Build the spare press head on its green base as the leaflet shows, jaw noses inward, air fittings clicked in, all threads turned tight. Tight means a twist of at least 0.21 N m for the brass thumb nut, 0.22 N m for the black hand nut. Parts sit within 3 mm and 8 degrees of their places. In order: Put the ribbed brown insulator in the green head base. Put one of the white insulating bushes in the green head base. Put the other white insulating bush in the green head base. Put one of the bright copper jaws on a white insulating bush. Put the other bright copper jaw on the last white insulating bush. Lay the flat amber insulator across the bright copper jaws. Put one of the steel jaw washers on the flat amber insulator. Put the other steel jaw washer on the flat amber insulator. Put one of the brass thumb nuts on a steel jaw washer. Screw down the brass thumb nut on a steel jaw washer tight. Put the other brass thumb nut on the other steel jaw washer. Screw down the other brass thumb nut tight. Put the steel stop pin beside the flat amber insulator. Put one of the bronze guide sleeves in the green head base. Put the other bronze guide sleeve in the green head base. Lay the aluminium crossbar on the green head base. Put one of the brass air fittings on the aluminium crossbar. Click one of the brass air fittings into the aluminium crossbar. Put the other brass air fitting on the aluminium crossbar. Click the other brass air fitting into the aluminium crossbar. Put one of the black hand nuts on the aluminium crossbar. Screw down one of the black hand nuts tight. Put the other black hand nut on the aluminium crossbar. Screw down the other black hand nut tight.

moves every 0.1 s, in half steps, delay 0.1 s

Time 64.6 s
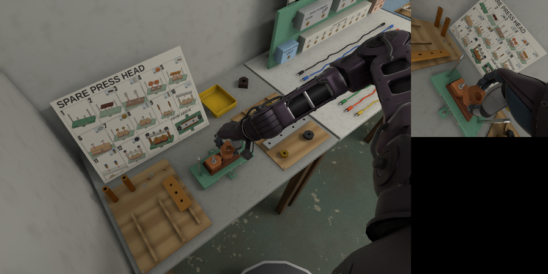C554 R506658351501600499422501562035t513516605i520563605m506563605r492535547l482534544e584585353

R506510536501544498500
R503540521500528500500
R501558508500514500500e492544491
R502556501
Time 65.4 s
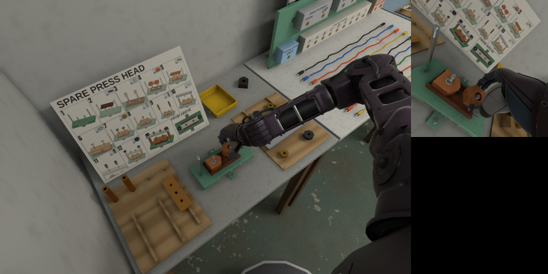C554 R508670358501600499442502582035t514515605i520563605m506563605r492535547l482535543e581596350

hold
hold
R500498500500496500500
R500500500t500519496
R501504498500496500500
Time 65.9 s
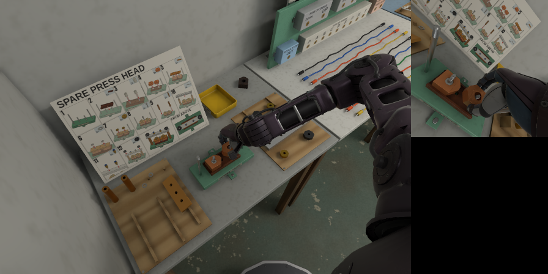C554 R508670358501600499441501581035t514515605i520563605m506563605r492536547l482535543e581596350

R500506497
R500508497
R498508499
R500508500
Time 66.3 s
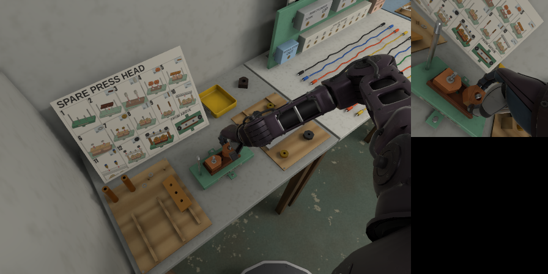C554 R508671358501600499440502580035t513515605i520563605m506563605r492536547l482535543e582596350

R500508500
R500508497
R500508497
R500510497
